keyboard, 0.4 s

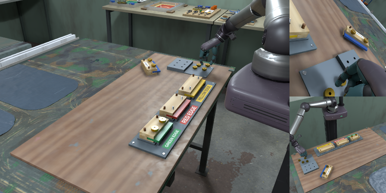R 342 550 1334, 0 100 0, -100 0 -4, 19, tips 14 23 124, 15 71 126, 7 44 74, -10 41 66, -22 39 60. Base. Camera 602, 1 50 87, 100 -1 0

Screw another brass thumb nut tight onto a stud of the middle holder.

> a2 r1 x1
